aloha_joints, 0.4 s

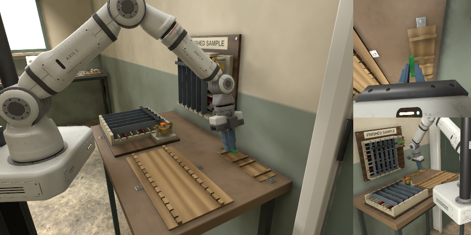R joints -10 47 88 -21 41 -87, 688 63 51, 14 -21 -97, 92 39 5, 13. Torso joints 518. Base. Camera 493 -622 423, 1 94 -34, 100 -2 -3
[-0.182, 0.818, 1.537, -0.363, 0.717, -1.515, 0.12, 0.518, 0.000, 0.000, 0.000]

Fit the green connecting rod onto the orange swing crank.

[-0.199, 0.606, 1.720, -0.302, 0.755, -1.560, 0.00, 0.518, 0.000, 0.000, 0.000]
